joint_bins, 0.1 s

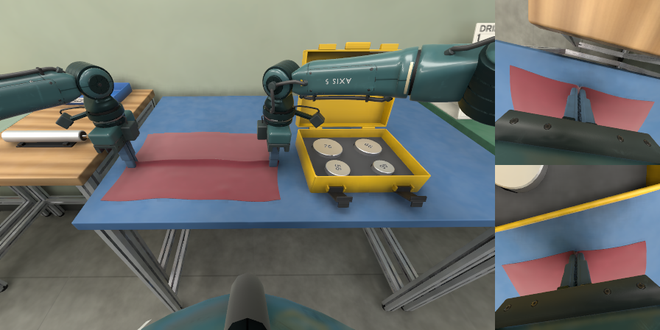R joints 107 17 -113 79 -70 76 -34, 519 -68 834, 0 0 -100, -100 0 0, 2. L joints 102 51 -105 86 98 -85 124, 515 303 834, 0 0 -100, 100 0 0, 3. Torso joints 249. Base. Head 0 42. Camera 112 0 1184, 74 0 -67, 0 -100 0

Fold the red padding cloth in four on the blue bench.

128 128 128 128 128 128 128 3 128 128 128 128 128 128 128 5 128 128 128 128 128 128
